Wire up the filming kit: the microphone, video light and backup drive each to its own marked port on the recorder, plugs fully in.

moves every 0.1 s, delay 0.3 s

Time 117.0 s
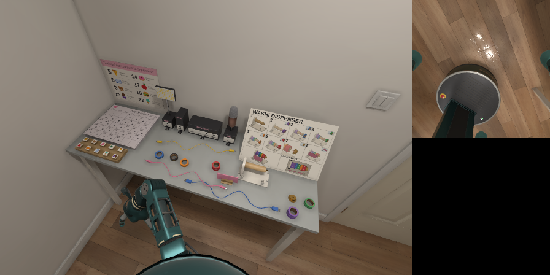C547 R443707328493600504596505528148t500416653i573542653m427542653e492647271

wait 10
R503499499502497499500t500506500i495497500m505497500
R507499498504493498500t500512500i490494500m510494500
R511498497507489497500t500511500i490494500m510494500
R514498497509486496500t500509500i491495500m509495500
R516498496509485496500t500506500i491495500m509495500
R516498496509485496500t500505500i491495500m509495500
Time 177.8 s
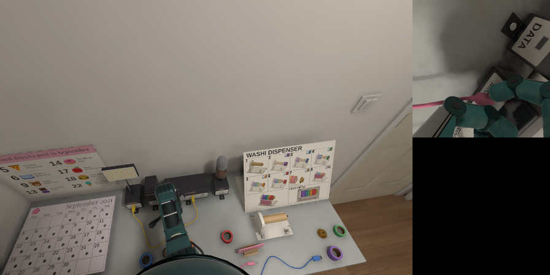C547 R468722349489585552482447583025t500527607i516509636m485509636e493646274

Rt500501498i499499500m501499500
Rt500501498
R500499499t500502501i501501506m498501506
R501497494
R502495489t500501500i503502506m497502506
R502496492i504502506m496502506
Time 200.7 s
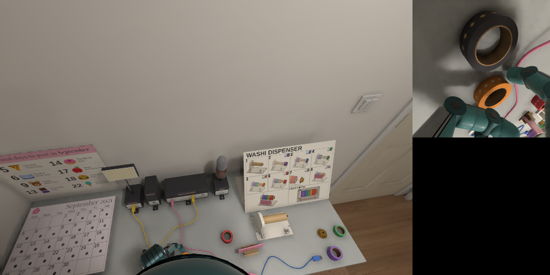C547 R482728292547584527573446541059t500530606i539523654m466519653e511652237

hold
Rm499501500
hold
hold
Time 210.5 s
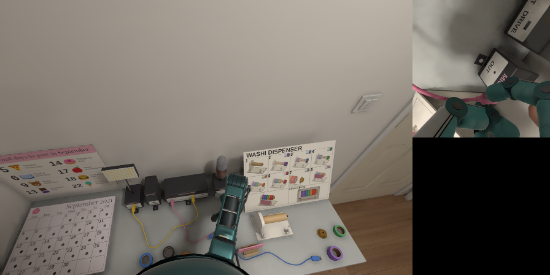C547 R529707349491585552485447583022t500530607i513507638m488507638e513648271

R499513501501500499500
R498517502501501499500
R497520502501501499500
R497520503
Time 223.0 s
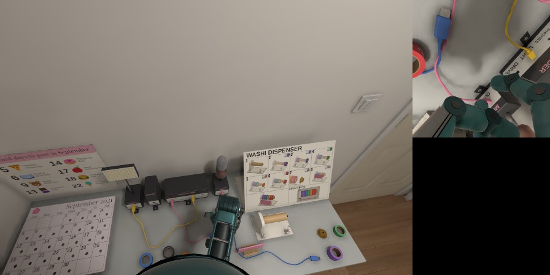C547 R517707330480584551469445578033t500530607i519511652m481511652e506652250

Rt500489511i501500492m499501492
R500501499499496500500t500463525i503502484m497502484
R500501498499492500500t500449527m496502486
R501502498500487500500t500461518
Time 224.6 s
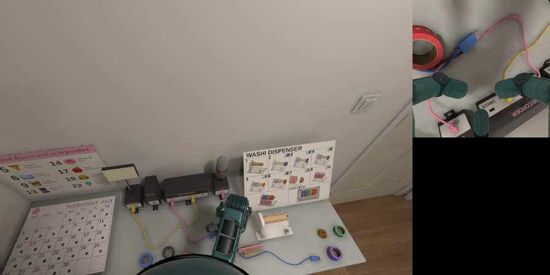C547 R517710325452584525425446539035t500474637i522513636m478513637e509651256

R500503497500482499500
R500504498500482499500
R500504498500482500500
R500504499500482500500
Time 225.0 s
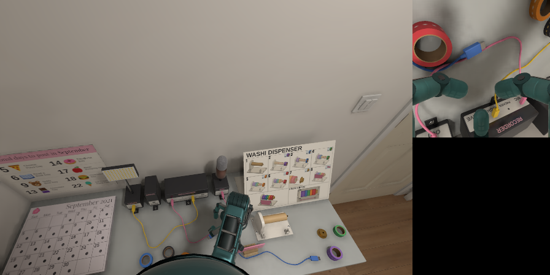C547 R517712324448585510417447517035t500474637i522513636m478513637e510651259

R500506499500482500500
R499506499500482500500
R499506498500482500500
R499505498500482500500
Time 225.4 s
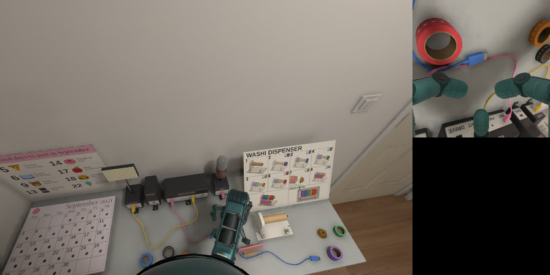C547 R517714322447585494416447491035t500474637i522513636m478513637e511650262

R499505499500483500500
R500505499501485500500
R500504499501487500500
R500503499500490500500
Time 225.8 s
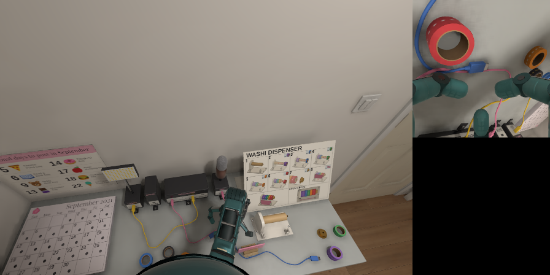C547 R516717321451585479422447468035t500474637i522513636m478513637e511650265

R500502499500494500500
R499501500500497500500
hold
R500500500
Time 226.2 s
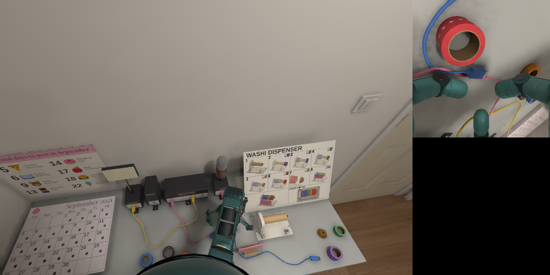C547 R516718320454585473427447457035t500474637i522513636m478513637e511649266

hold
Rt500504505
Rt500510510
Rt500517502
Rt500526489
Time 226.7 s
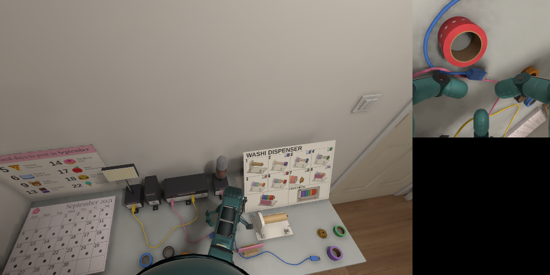C547 R516718320455585472428447456033t500476640i522513636m478513637e511649266

Rt500528483
Rt500525481
Rt500522479
Rt500519479
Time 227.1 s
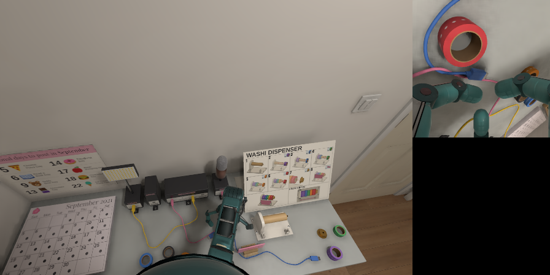C547 R516718320455585472428447456022t500506631i522513636m478513637e511649266

Rt500513485
hold
hold
Ri491495503m509495503
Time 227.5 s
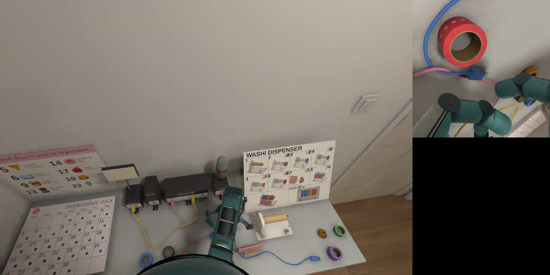C547 R516718320455585472428447456037t500528608i522513636m478513637e511649266

hold
Ri491495503m509495503
Ri496498504m504498504
Ri500500505m500500505
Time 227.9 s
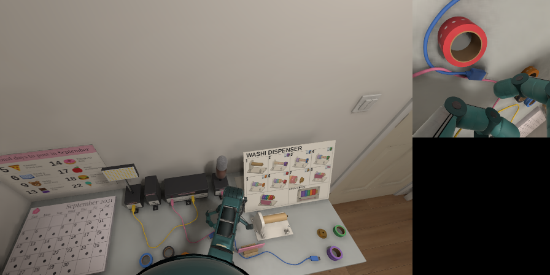C547 R516718320455585472428447456030t500530606i517510639m483510639e511649266

Ri502501505m498501505
Ri504502506m496502506
Rt500500499i504503506m495503506
Ri505503505m495503505
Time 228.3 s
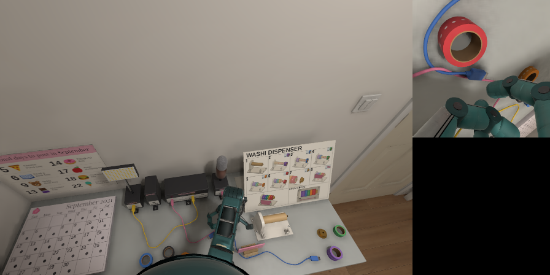C547 R516718320455585472428447456026t500530606i515509644m485508645e511649266

Ri504503504m496503504
Rt500500501
hold
R500501500
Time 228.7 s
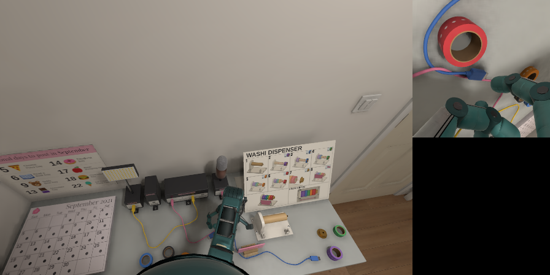C547 R516718320455585472428447456035t500530605i520512651m480512651e511649266

R501506500
R501512501500499500500
R501516501
R501518501
R500514500
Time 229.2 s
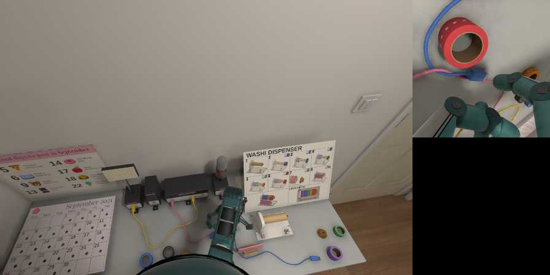C547 R517720320455585472428447456037t500530606i522513652m478513652e512649267

R500508500
R500503500
hold
hold
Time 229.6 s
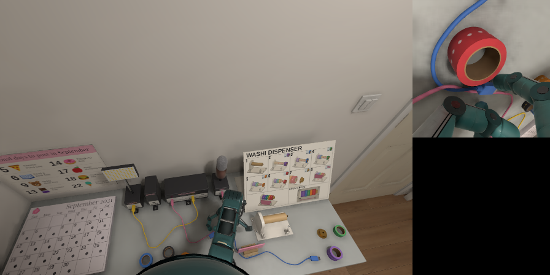C547 R517727321455584471428446455037t500530607i522513652m478513652e512648269

Ri489494499m510494500
Ri486492496m514492496
Ri486492495m515491495
Ri485491493m516491492
Ri484491491m518490490
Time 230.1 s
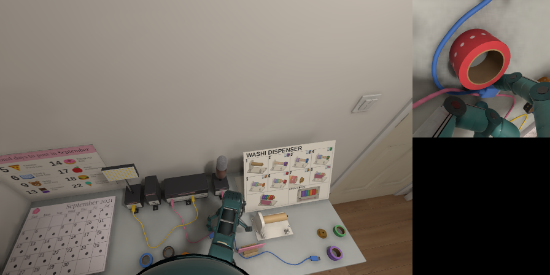C547 R517727321455585471428447455027t500530606i515509652m484509652e512648269

Ri484491491m517490489
hold
hold
Ri484491491m516491490
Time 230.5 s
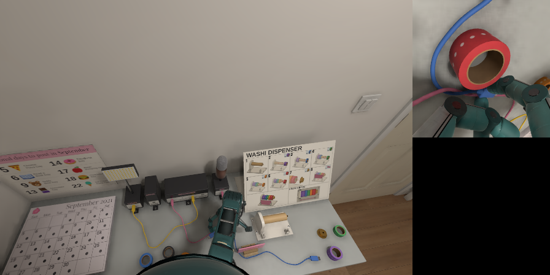C547 R517727321455585471428447455024t500530607i514508652m486508652e512648269

hold
hold
R500497500
R500494500
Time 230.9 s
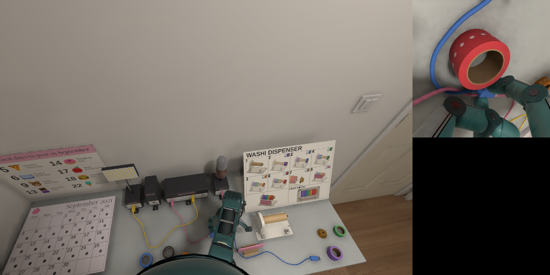C547 R517727321455585471428447455024t500530607i514508652m487508651e512648269

R500491500500504500500
R500487501500508500500
R500487502500511500500
R500490501500512500500
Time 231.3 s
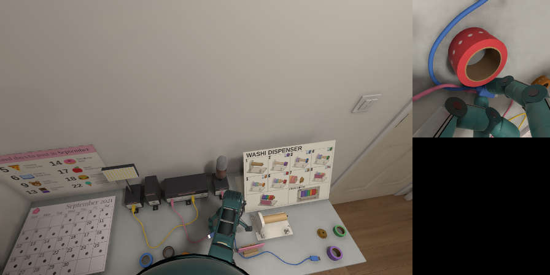C547 R517724321454585473427447457023t500530606i514508652m488507650e512649268

R500492501500511500500
R500493501500509500500
R500495501499506500500
hold
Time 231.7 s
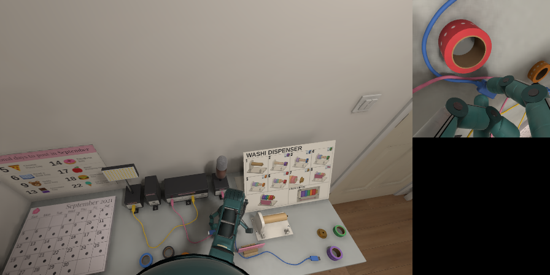C547 R517720322451585481421447469022t500530607i514508652m490506650e512649265

hold
hold
hold
hold
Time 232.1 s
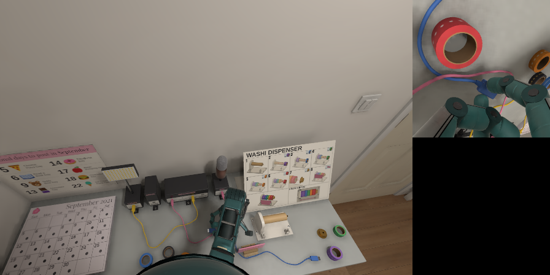C547 R517719322450585483419447474022t500530606i515508652m490506650e512649265

hold
hold
hold
hold
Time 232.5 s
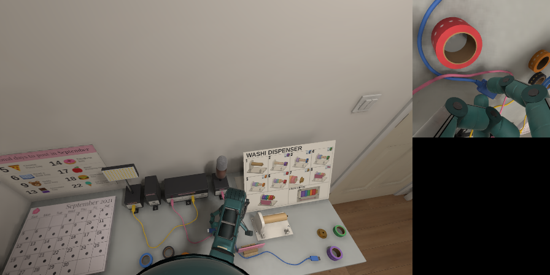C547 R517719322450585483419447474022t500530607i515508652m490506650e512649265

hold
hold
hold
hold
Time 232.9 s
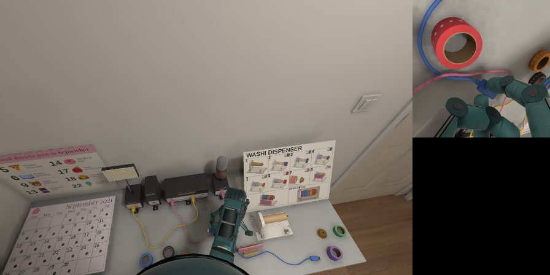C547 R517719322450585483419447474022t500530606i515508653m490506649e512649265

hold
hold
hold
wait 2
R500501503500503500500
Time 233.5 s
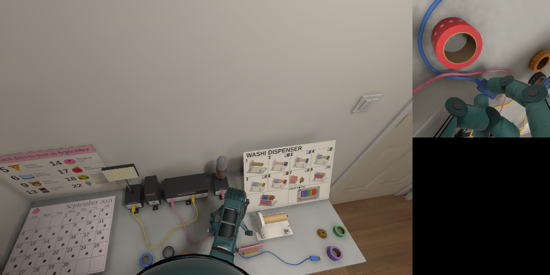C547 R517719322450585483419447474022t500530607i515508652m490506649e512649265

R499502506500508500500
R499502510500513500500
R498502512501516500500
R498502513501517500500
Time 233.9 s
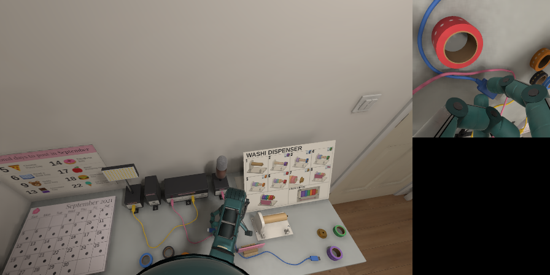C547 R516719323449585486418447478022t500530606i515508653m490506649e512649266

R498503513500517500500
R498504513500517500500
R498505512500516500500
R498509509500511500500
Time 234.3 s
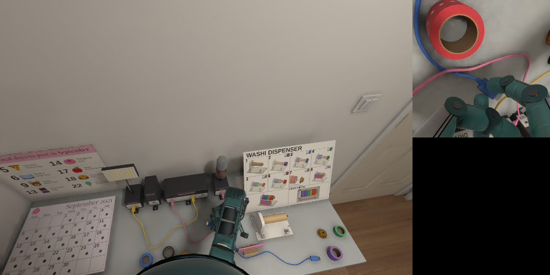C547 R516720329447585499415447499021t500530607i515509653m492505648e512649268

R499513504500505500500
R500512501
R500508500
R500505499
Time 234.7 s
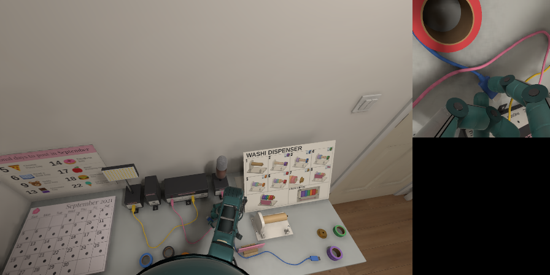C547 R515724333447585508416447513020t500530606i516509653m494503647e512648270

hold
Ri485492492
hold
hold
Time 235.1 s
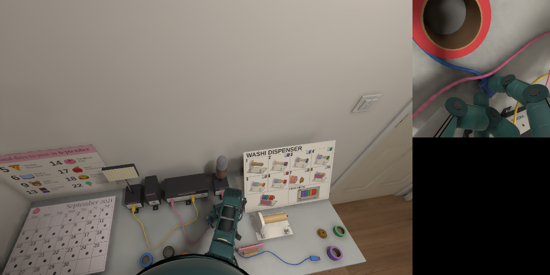C547 R515726334447584509417446513020t500530606i516509653m495503646e513648271

R500503498
R500503498500500499500t500500498
Rt500499498i510505500m489506501
Ri509505499m491505499
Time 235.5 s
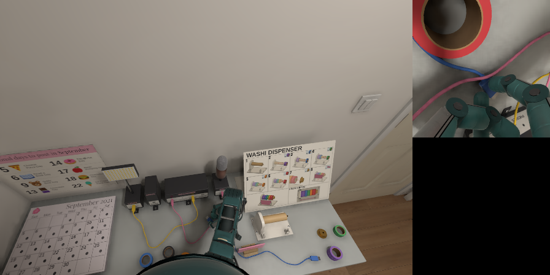C547 R515726334447584508417446514020t500530607i517510653m495503646e513648271

Ri509505498
Ri511506499m490506500
Rt500501501i503502501m487507505
Rt500501502i499499501m490506506
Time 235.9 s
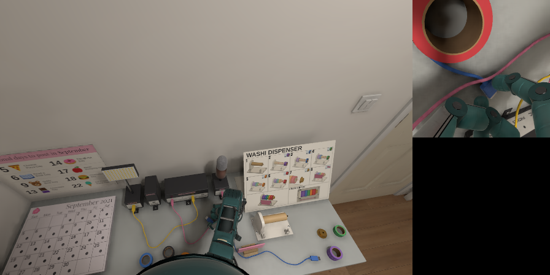C547 R515726333448585508416447514030t500529605i524514652m488507645e513648270

Rm495503505
Ri496498500m499501503
hold
hold
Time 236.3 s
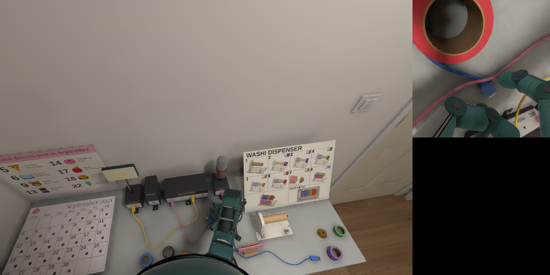C547 R515726333448585509416447514041t500530606i526515652m476514651e513648271

R499492501500502500500t500482516i497498484m503499484
R497485501500505500500t500454528m502499485
R497488499500509500500t500454525m501500487
R498494497499513500500t500465514
R498497497499515500500t500483505
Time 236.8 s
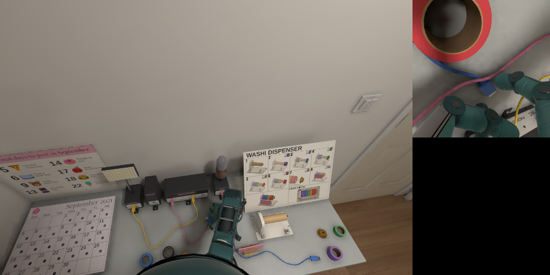C547 R514724334448585510417447515029t500521616i521512645m479512644e512648269

R498498498500515501500t500492502
R498497498500515501500
R498497497500515500500
R498497498500514500500
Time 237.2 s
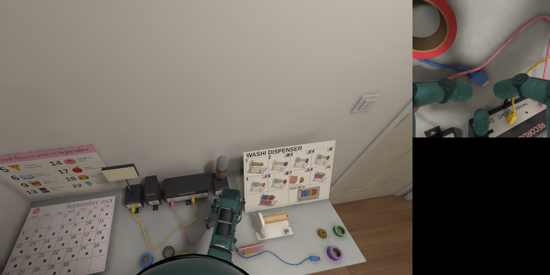C547 R513721333451585519421448532031t500477636i521512637m479512636e510650265

R498498498500512500500
R498498499500510500500
R498499499500508500500
hold
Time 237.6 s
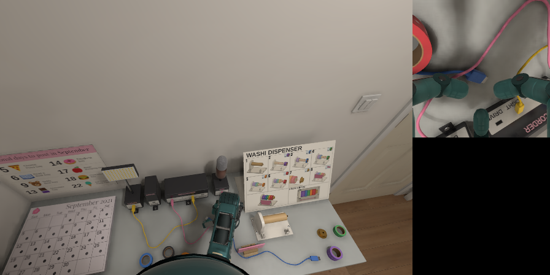C547 R513720332456585530430447548033t500475637i521512637m479512636e509651260

hold
hold
Rt500513507
Rt500512508
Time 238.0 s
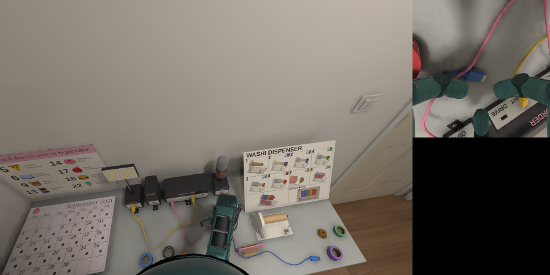C547 R512720332459585534435447554033t500475637i521512637m479512636e509651259

Rt500520498
Rt500527483
Rt500527482
Rt500524479
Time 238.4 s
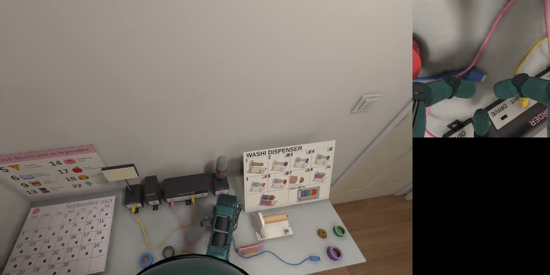C547 R512720332459585534435447554024t500488643i521512637m479512636e509651259

Rt500520479
Rt500515482
hold
hold
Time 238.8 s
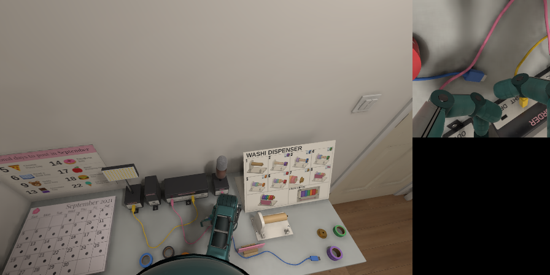C547 R512720332459585534435447554030t500521617i521512637m479512636e509651259

R499506500498500498500
R498513501496500496500
R499517502496500495500
R499518502497500496500
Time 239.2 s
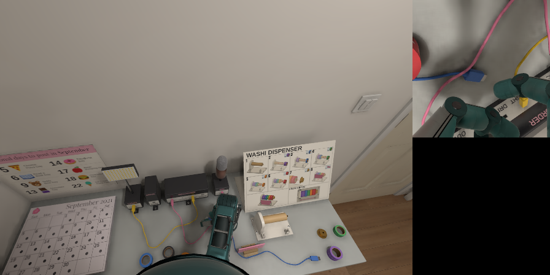C547 R512721332461586532434450555036t500530606i521512637m479512636e508651260

R500516500
R501513498
R503508498
R504504497
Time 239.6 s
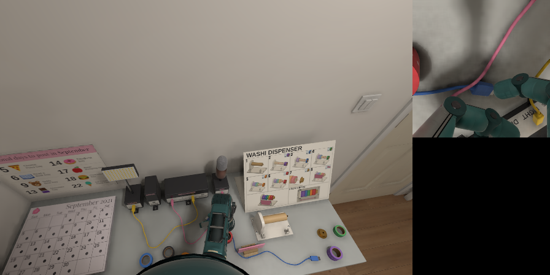C547 R512729332465589529432455557036t500530606i521512637m479512636e509650263

hold
hold
hold
Ri491495503m509495503
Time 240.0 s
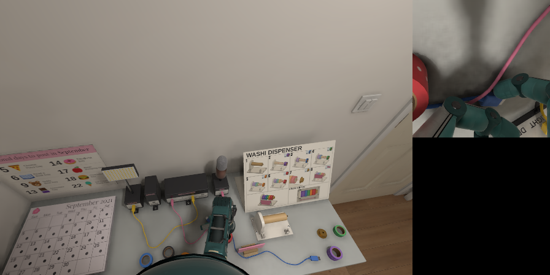C547 R513731331465589529432455557036t500530606i521512637m479512636e509650264

hold
Ri486492492m514492493
Ri484491487m516491487
Rm514492487
Ri486491489
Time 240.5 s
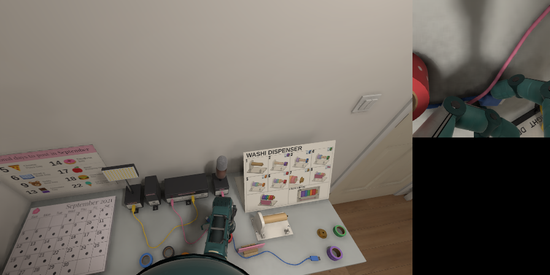C547 R513730332465589529432454557027t500530606i515509639m485509639e509650264

hold
hold
Rt500500499
hold
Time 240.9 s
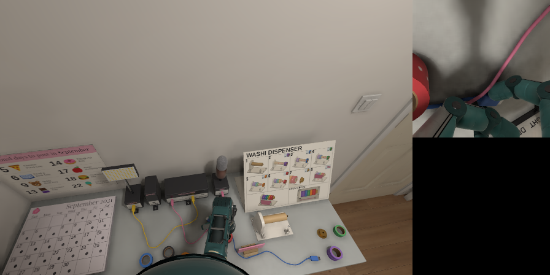C547 R513730332465589529432455557027t500530606i515509638m484509637e509650264

hold
R502495500
R503488500
R506474501
R509463500501501501500
R510458498503504503500
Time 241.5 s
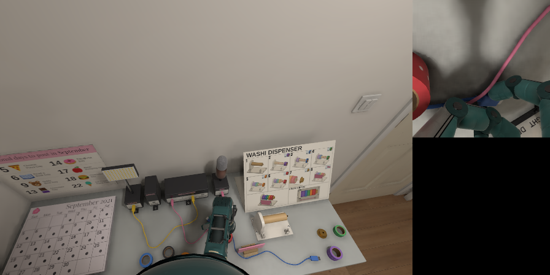C547 R514729331465589529432455557027t500530605i515509638m484509637e509650263

R509457497504507505500
R502460494505508506500
R493465492506507506500
R477479490504504505500
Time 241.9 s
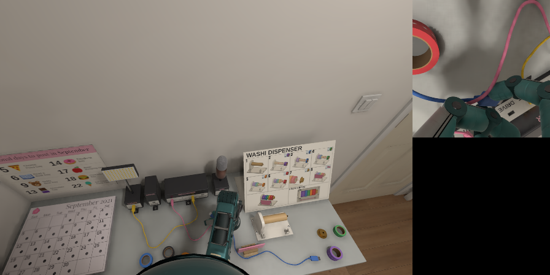C547 R517713331464587533435451559027t500530606i515509638m485509637e509651258

R463493489501500503500
R456500489500497501500
R456502489500497500500
R457503489500497500500
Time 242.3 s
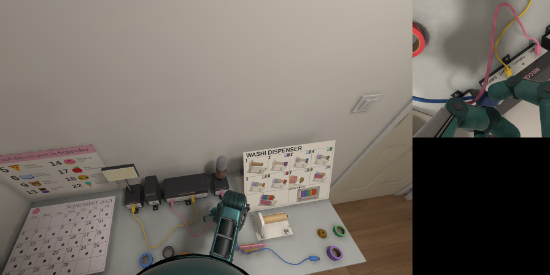C547 R511701328461582542444443560027t500530605i515509638m484509637e506652250

R458502489500497501500
R458502490
R461503492
R483503503499506500500
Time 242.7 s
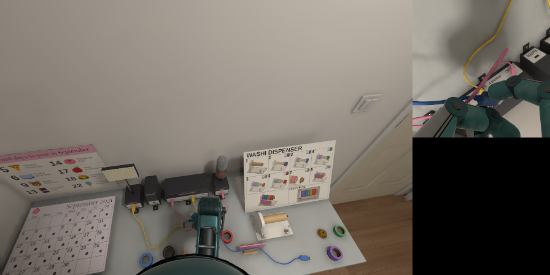C547 R490701322459582540441443558027t500530605i515509638m484509637e505652244

R508504514498513500500
R522504521498517500500
R527504522498518499500
R528503522498517499500
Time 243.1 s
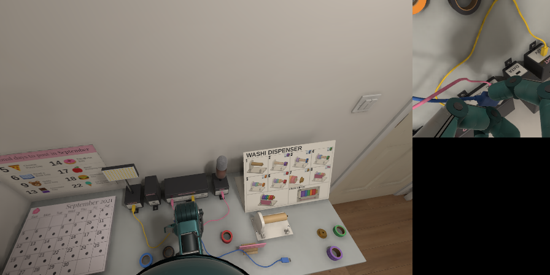C547 R481703322462583541445444562027t500530606i515509638m484509637e505652246

R528503522499517499500
R528504523498518498500
R526504523497517498500
R521503522496514498500
